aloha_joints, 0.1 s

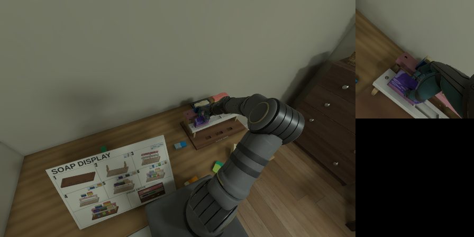R joints 77 37 42 106 19 21 -61, 466 -232 112, 2 12 -99, 100 -1 2, 24, tips 12 19 105, 20 56 106, 5 56 106. Torso joints 584. Base. Camera 11 125 735, 61 -28 -74, -41 -91 0
[1.336, 0.651, 0.726, 1.855, 0.338, 0.370, -1.058, 0.30, 0.012, 0.019, 0.105, 0.020, 0.056, 0.106, 0.005, 0.056, 0.106, 0.584, 0.000, 0.000, 0.000]

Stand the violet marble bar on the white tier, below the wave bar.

[1.336, 0.651, 0.726, 1.856, 0.337, 0.369, -1.059, 0.43, 0.012, 0.014, 0.105, 0.020, 0.062, 0.106, 0.005, 0.063, 0.106, 0.584, 0.000, 0.000, 0.000]
